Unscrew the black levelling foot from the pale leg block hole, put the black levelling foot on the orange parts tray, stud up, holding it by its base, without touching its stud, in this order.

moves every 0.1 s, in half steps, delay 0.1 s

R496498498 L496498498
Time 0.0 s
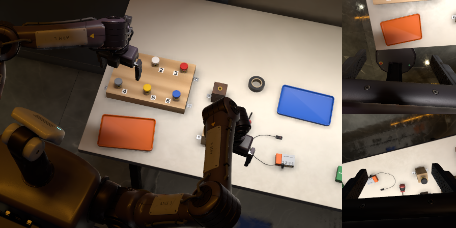C562 R542885421500600500408500539110e521794350 L461876489500600500592500461110e390800462

R497504494503500499500
R498516483504500500494
R497536467510500498500
R497556451515500497493
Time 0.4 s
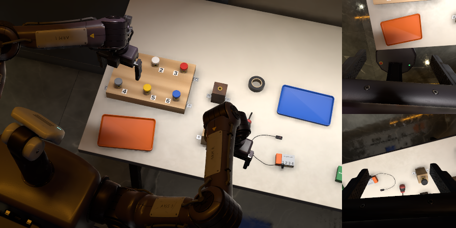C562 R542887419500600502408499539104e522796347 L461876489500600500592500461110e390800462

R493574449522500498500e506554420
R490586459526500498489e496548426
R486588493529500497500e505546453
R485584533530500498493e524548485
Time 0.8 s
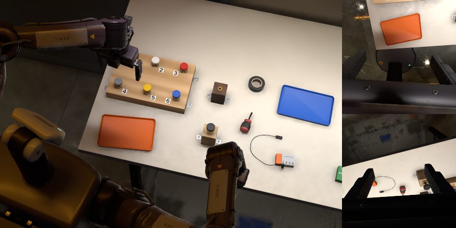C562 R541905410502598520408494538086e522807330 L461876489500600500592500461110e390800462

R485568567526500498500
R489548589517500498493
R490530587508500498500
R491516572
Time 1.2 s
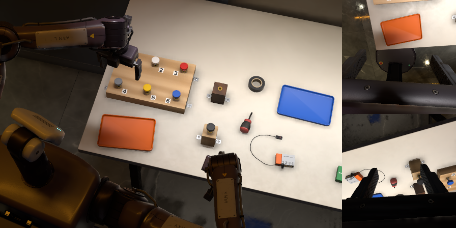C562 R539919426503593536407489536072e531820331 L461876490500600500592500461110e390800462

R491508563 L496498495
R494506558500502500493
R495508552497502501500e516672559
R494508549496500500500e503640576
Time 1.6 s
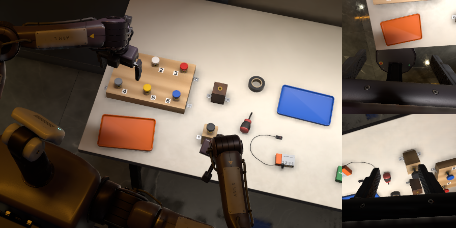C562 R538921441503593536408489537065e541847341 L461876489500600500592500461110e390800462

R492506554494500499493e501590584
R490506553494500499500e503538583
R490504553491500500500e508498579
R493504551491500500500e507482576
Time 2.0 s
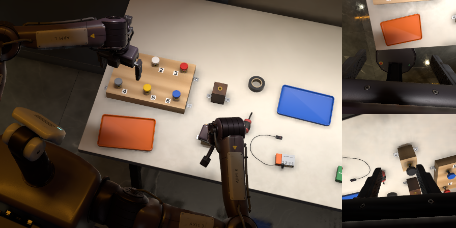C562 R537923452503595532408490537058e543867357 L461876490500600500592500461110e390800462

R496506550491500500497e503476579
R494512554486500501500e498470594
R492516562481500501500e489462610
R492520562477500501500e478458615
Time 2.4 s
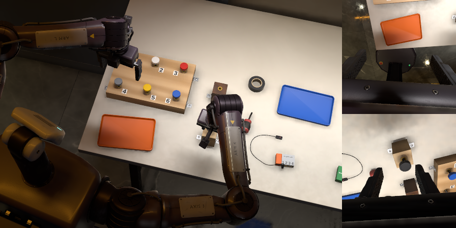C562 R536926465501598522408493538055e544862375 L461876489500600500592500461110e390800462

R494526546475500500500e469456610
R497528528475500500500e463464596
R499522511482500500500e469482567
R498514499489500499500e478496541
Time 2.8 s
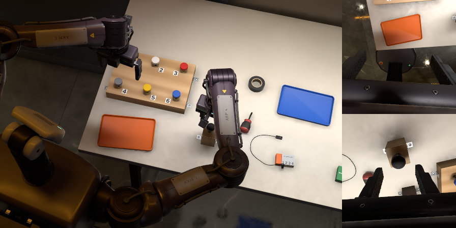C562 R536932474500600503408499539055e538853398 L461876490500600500592500461110e390800462

Re489500521
hold
hold
hold
